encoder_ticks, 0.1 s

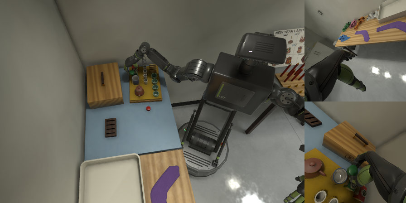R joints -27 22 105 98 46 -91 -28, -28 -689 140, 2 -1 -100, 57 -82 1, 30, tips 15 22 124, 25 68 125, 6 66 125, -11 43 56, -22 42 51. L joints 47 69 -16 117 78 -91 17, 434 337 344, -1 1 -100, -96 29 1, 96, tips 15 12 123, 21 -106 124, 4 -106 125, -13 -107 122, -28 -104 102. Torso joints 461. Base. Camera 800 -146 1236, -50 -22 -84, -41 91 0
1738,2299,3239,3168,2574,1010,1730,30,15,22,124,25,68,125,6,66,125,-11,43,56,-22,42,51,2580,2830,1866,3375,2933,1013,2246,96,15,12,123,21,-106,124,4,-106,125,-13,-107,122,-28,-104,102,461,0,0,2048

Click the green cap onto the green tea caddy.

1704,2290,3282,3103,2604,1033,1666,15,18,53,113,22,52,120,6,51,119,-11,43,56,-21,41,52,2580,2830,1865,3375,2932,1013,2246,96,15,12,123,21,-106,124,4,-106,125,-13,-107,122,-28,-104,102,461,0,0,2048
